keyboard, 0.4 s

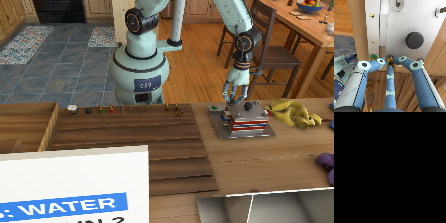R 296 555 780, 0 100 0, -28 0 -96, 11, tips 0 -13 146, 13 8 147, -10 6 147. Base. Camera 681, 3 63 77, 100 -5 0

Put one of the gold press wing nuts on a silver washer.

> f3 x11
